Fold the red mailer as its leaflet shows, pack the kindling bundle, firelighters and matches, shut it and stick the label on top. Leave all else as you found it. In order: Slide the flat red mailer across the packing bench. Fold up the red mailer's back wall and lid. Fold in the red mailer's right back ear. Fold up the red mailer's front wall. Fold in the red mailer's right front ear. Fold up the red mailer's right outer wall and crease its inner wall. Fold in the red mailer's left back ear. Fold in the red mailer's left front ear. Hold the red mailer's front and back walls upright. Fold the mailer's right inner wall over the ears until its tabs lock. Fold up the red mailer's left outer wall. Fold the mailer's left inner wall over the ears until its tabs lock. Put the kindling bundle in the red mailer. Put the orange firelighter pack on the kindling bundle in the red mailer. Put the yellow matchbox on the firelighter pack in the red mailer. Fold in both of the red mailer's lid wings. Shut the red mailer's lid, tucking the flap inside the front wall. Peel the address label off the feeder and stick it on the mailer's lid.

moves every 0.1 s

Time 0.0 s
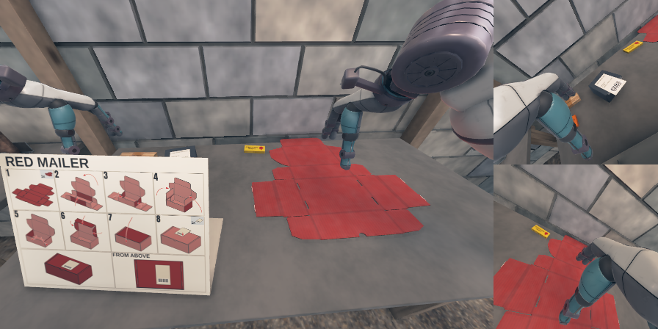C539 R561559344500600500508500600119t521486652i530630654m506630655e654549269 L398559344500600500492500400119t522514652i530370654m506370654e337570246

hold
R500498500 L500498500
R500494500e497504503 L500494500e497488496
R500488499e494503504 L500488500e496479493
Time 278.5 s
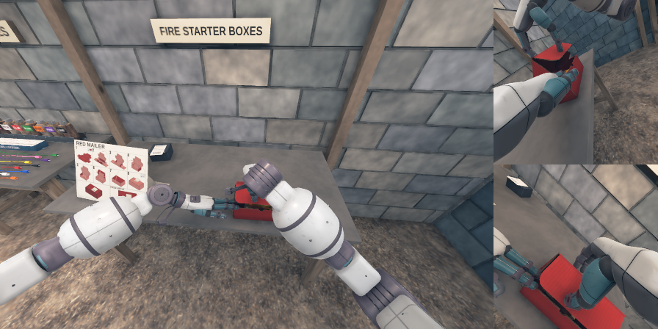C539 R506626368508598518486483598066t521513653i530600655m506599654e590634279 L463662356525596507407526474037t573372592i538320616m506309624e355606260

Rt501502500i500498500m500499500 Lt499500500m499503503
Rt501508500i500496500m500498500 Li498510511
R501509508500500500500 Lt501500500i498510511
R502516520502500500500e504499499 Lm500504504
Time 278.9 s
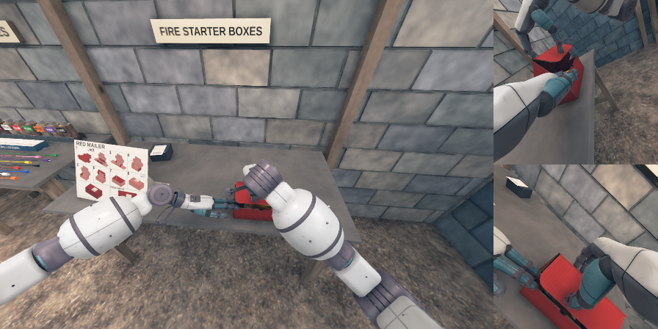C539 R506626368508598519486482597065t521514653i530600654m506597654e590635279 L463661356526596508407527474035t572372592i537322619m505310626e355606261

R502519523505500499500t500507500i500496500 Lm501502502
R502513512509500499500 Lm502504503
R501506501513500499500 Lm502502501
R501503497514500498500 Lm502504502
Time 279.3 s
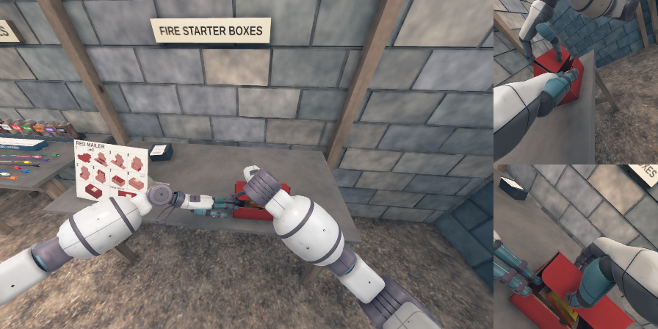C539 R507630373509595529486473595060t521518653i530598654m506597654e594636274 L463661356526596508407528474034t573372592i538324620m505310626e355606260

R501503499514500498500i500497500 Lm502502499
R502503503512499499500t500504500i500494500m500497500 Lm503501498
R502504505509499499500i500495500 Li497505505m502502499
R502503504507500499500t500504500
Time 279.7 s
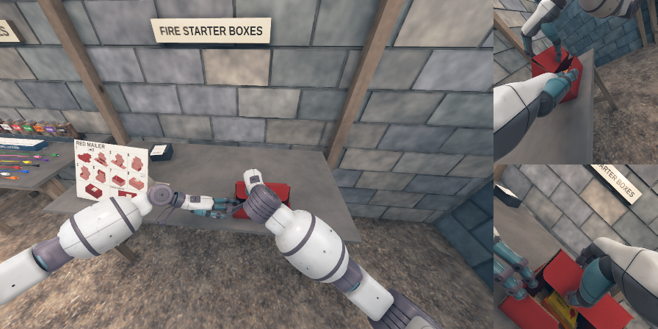C539 R507630373510588546485455588054t522520653i530595655m506595654e597639268 L463662355525597507407526474034t573372592i538324621m507311624e355606260

R501502504 L500502501i497505505m501501500
R501499506500500500500 L501495501m501499499
R501497508497500501500t500505500i500496500m500497500 L500490500i497505505m500500501
R501496507496500501500 L497489497i498502502m500501503
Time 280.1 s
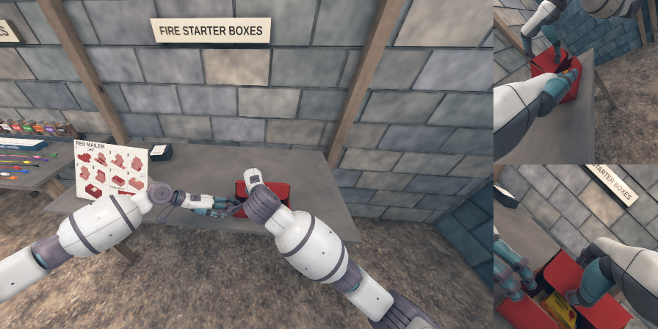C539 R508630374510588547485454588052t522522653i530595655m506594654e597639268 L463660355523597506407524473031t573372592i536328625m508312624e355605261

R501497504496500500500i500495499e500494509 L489491494i501496496m499502504
Rt499506499i500494499m500498500 L478494491i502494494m499502504
R500501499501500500500m500498500 L470494493m499500502
R499506496504500500500 L466492499500501501500m499500501e485479491
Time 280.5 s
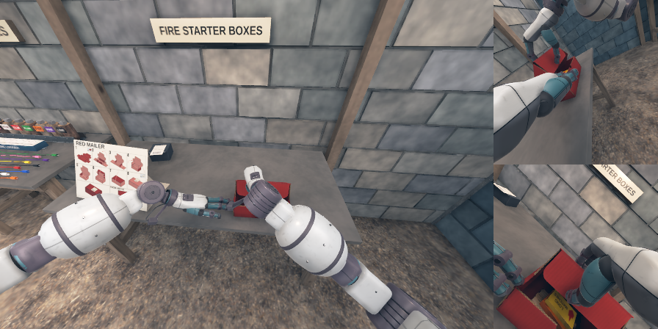C539 R508629375510589545485457589049t522523653i530594655m506590654e597637270 L455657352522597506406523473033t573372592i537323620m507313628e350599256

R499509493507500499500 L468485510499503503500m500497497
R499512491507499499500 L474477522498506506500
R499514491507499499500 L479474528498507508500m500498498
R500514492507500499500 L483475528498507508500
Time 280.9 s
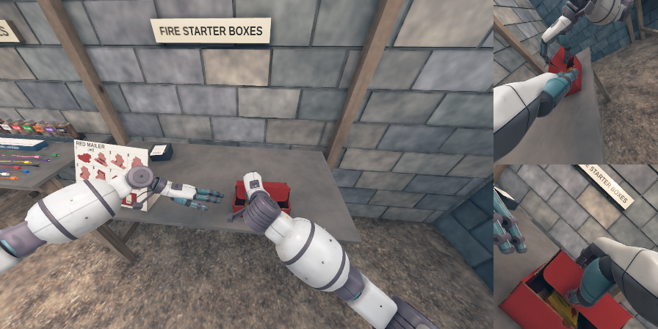C539 R508633372511584553485448584048t521523653i530594655m506590654e599641263 L443649359515599504403516480035t573372592i537323620m506311626e349593261

R500514492507500499500 L488481520498505506500
R500513493506500499500 L494491510
R500512494504500500500
R500510495503500500500
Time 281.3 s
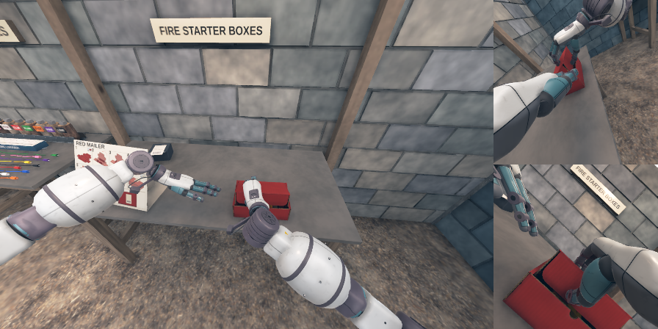C539 R507637370511579560485441580049t521523653i530594655m506590654e600644256 L439644364510599501402510484035t573372592i537323620m506311626e351593267

R500508496e505501495
R500505498501499499500e504499499
hold
hold
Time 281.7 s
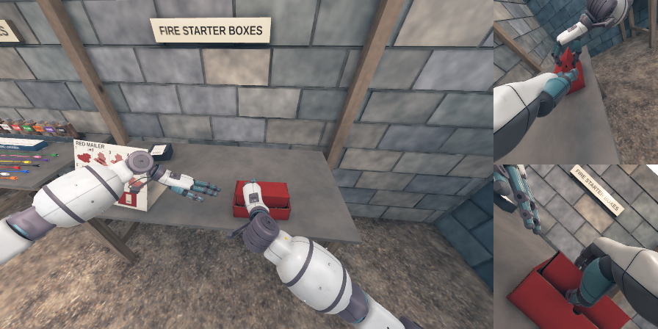C539 R507639369511578562484440578048t521523653i530594655m506590655e601644255 L439643364510599502402510484035t573372592i537323620m506311626e351592267

hold
R499500497488500501500t500503500i500496500
R498499494477500502500t500501500i500499500m500499500
R497499493476500502500t500498500i500501500m500501500e490491526
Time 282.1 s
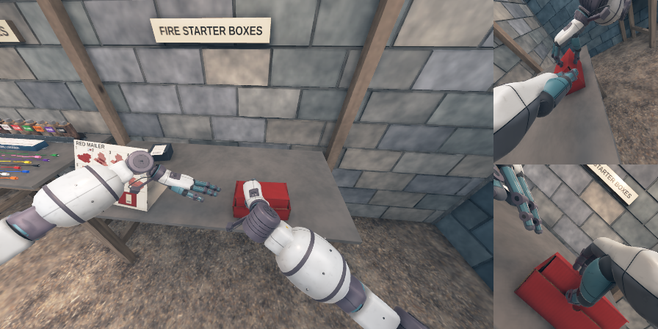C539 R507639367510589545485456589049t521523653i530595655m506592655e599643259 L439643364510599502402510484035t573372592i537323620m506311626e351592267

R497501493481500501500t500499500
R498502494484500501500t500498500i500502500m500501500
R498503494486500501500t500498500
R498506496488500501500t500495500i500504500m500503500
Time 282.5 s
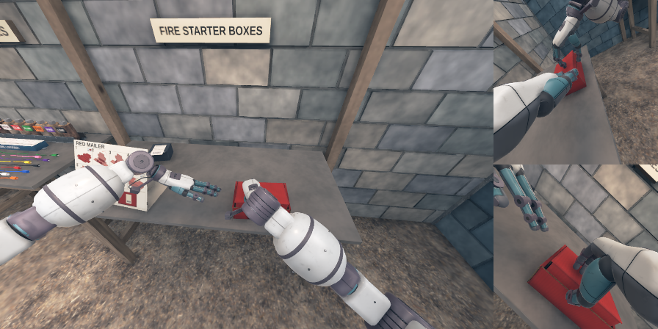C539 R506640363509597525486477596053t521522653i530597655m506594655e595641266 L439644364510599501402510484035t573372592i537323620m506311626e351593267

R500508498490500500500t500492500i500508500m500509499
R500509499491500500500i500509500m500511499
R500509499491500501500m500506499
R500508500492500501500i500504499m500501500
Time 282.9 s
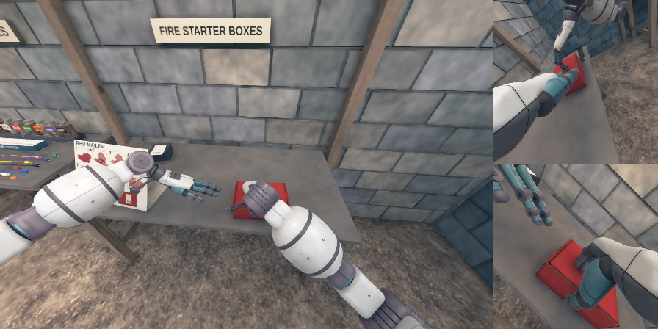C539 R506644362508599512486489598070t521515653i529606655m506603654e592640269 L439644364510599502402510484035t573372592i537323620m506311626e351592267

R500508501494500500500
R500510500i501501500 L500500500
R500514500498500500500m500499500
R501515500i501500501e503501497
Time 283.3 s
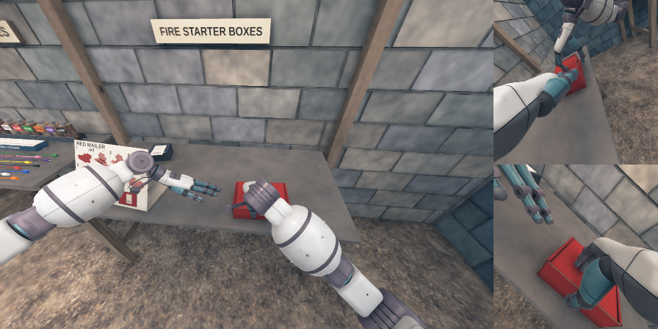C539 R506645363507599510486491599070t521514653i529606654m506602654e591641269 L439643365510599502402510484035t573372592i537323620m506311626e351593268

R501512500i502499501
R504502500i502498501
R509490499i502497501
R522480496i501495501
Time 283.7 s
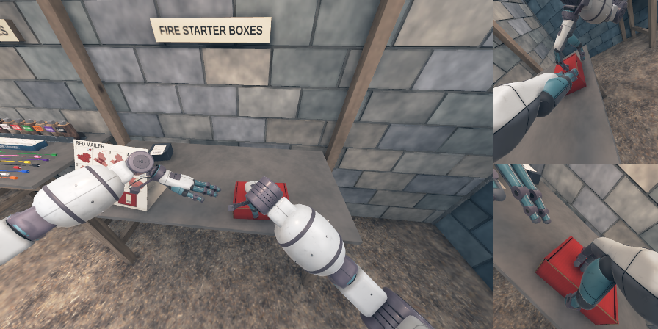C539 R509642360507599509485493599069t521514653i531605655m506602654e593640268 L439644364510599501402510484035t573372592i537323620m506311626e351592266

R534473491i500497500
R541473487i499497500e532488494
R540475488
R535479491
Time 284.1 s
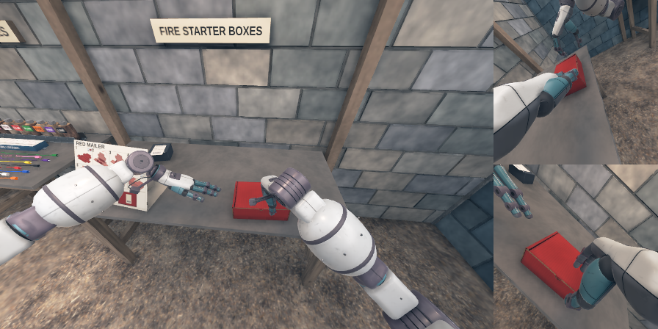C539 R525632356507599508485493599067t521514653i530602655m506602654e605635267 L439643364510599502402510484035t573372592i537323620m506311626e350592267

R526485494
R514492496
R505497498
hold
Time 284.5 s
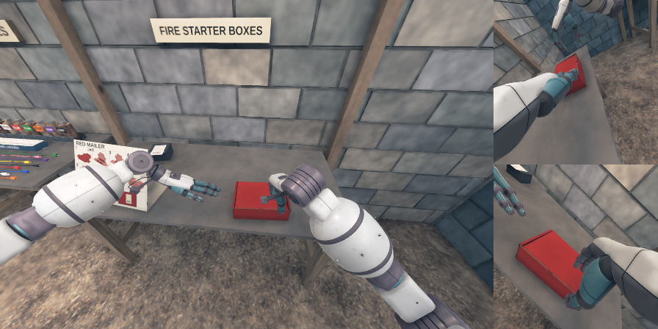C539 R531628355507599508486494599067t521514653i530602655m506602654e610633265 L439643364510599502402510484035t573372592i537323620m506311626e351592267

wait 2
Rt500499500i499501500m500499500
Rt500494501i498508501m500487497
Rt500484501i495518501m501464476
Rt500479500i493524498m502457453
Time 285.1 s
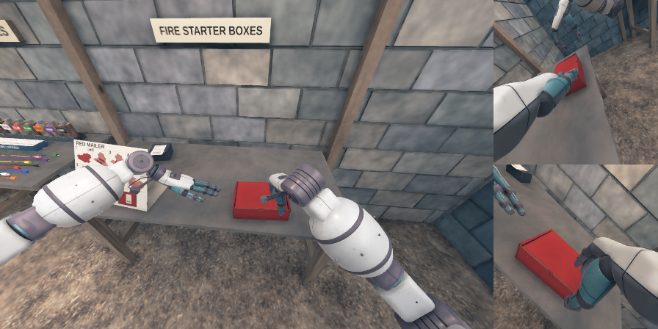C539 R531628355508599507486494599070t521507654i528611656m506586648e610633265 L439644364510599502402510484035t573372592i537323620m506311626e351592267

Rt501481499i494515498m502469447
Rt500487498i496510497m502487464
hold
Rt500497499m500499494
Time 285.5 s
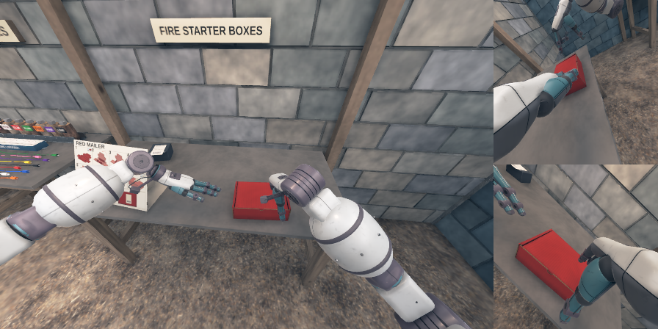C539 R531628355508599507486494599083t521488652i522628653m508555596e610633265 L439644364510599501402510484035t573372592i537323620m506311626e351592267

hold
R497496508502499502500t500505501i500496501 L501496492
R493489523506497506500t500509501i500493501 L501488478
R489482535509496510500t500511501i500491501 L501481465
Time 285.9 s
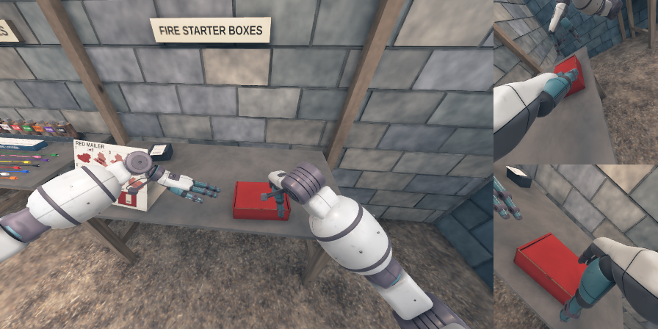C539 R529626359504599511484490598076t521491653i522622655m508554593e609633266 L439641360510599501402510484035t573372592i537323620m506311626e348590264

R487478541511495512500t500511500i500493499 L501477457
R486477544513495513500t500511500i500495498e494499508 L501476454e476466472
R487477545513495513500t500511500i500497498 L501476454e477462472
R487478545513495513500t500511500i500496499 L501476455e479460473
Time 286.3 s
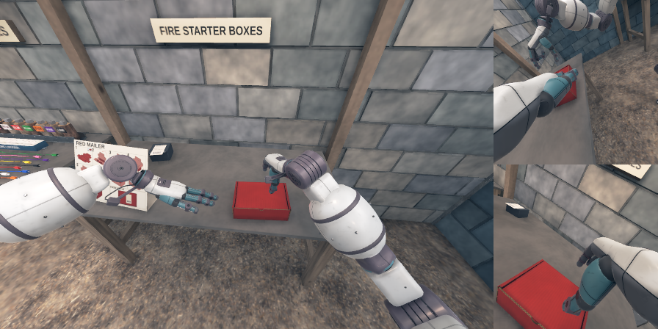C539 R522617378485595526480472594057t521505653i522612655m508554593e606632270 L440631342510600502402510484035t573372592i537323620m506311626e339577252

R486478546513495513500t500511500i500493500 L501476455e481457473
R485479546513495513500t500511500i500490500 L501479459e485457477
R486477546513495514500t500510500i500489500 L501482467
R488482542512495513500t500509500i500489500 L501489477
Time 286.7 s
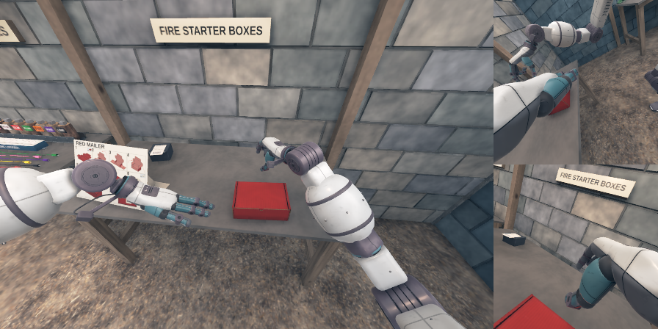C539 R515607398465585539480453586040t521518653i522602655m508554593e600632276 L441622324510600502402510484035t573372592i537323620m506311626e332559242

R490485535510496510500t500509500i500489500 L500495490
R493489524507498507500t500508500i500489500
R497495511504499504500t500498500i500499500
Rt501506499i501492499m500500499
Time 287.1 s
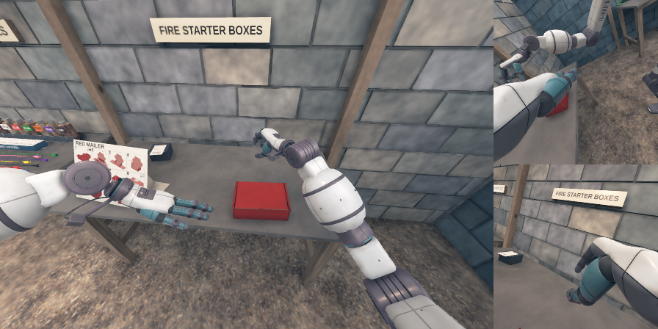C539 R511602408455577545482443580025t521527653i522591655m508554593e597631279 L441621321510599501402510484035t573372592i537323620m506311626e331555240

R500499500t500499500i500498500m500500501
R500499500t500503500i500495500
Ri500499500m500500501
Rt501512498i502488498m500500498
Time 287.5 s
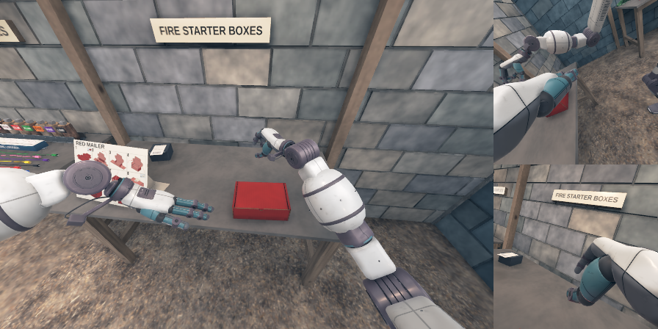C539 R511602408455577546482442580023t521527653i522588655m508554593e596631279 L441621322510599501402510484035t573372592i537323620m506311626e331555240

Rt500501500i500499500m500501500
R497500500500499500500t500501500i500499500
R490499500501498500500i499504501
R481499500502495501500e501493506
